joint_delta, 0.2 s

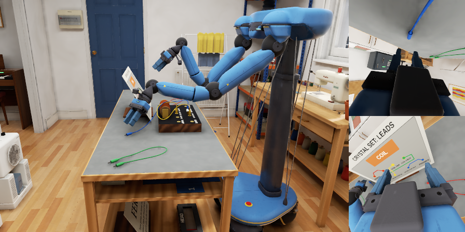R joints 0 34 120 0 -109 22, 645 -215 270, 71 0 -70, -27 -93 -27, 94. L joints -5 45 56 -34 -69 -130, 800 264 68, 54 47 -70, -66 76 0, 32. Torso joints 589. Base. Camera 701 1490 493, -10 -95 -31, -100 10 1

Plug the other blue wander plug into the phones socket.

R500500499500500500500 L499499492497508505500 B500500500
